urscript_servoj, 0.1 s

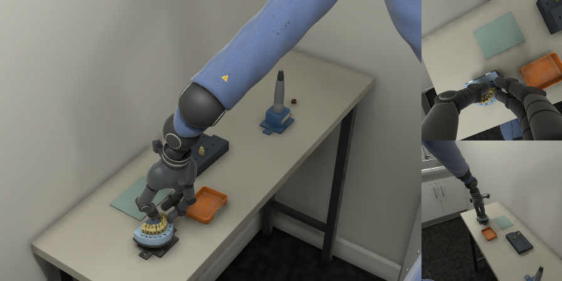R joints 135 -3 -130 110 -39 16 -54, 694 164 84, 24 6 -97, -25 -96 -12, 11, tips 0 -18 177, 15 14 177, -15 17 177. Torso joints 571. Base. Camera -181 795 1126, 59 -52 -62, -67 -75 0
servoj([2.3596, -0.0522, -2.2605, 1.9146, -0.6849, 0.2802, -0.9483])
rq_move(236)
set_thumb([0.000, -0.018, 0.177])
set_index([0.015, 0.014, 0.177])
set_middle([-0.015, 0.017, 0.177])
set_torso([0.571])
set_base([0.000, 0.000, 0.0000])

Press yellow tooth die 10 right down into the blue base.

servoj([2.3614, -0.0474, -2.2579, 1.9138, -0.6841, 0.2862, -0.9502])
rq_move(234)
set_thumb([0.000, -0.019, 0.177])
set_index([0.015, 0.016, 0.178])
set_middle([-0.015, 0.016, 0.177])
set_base([0.000, 0.000, 0.0002])
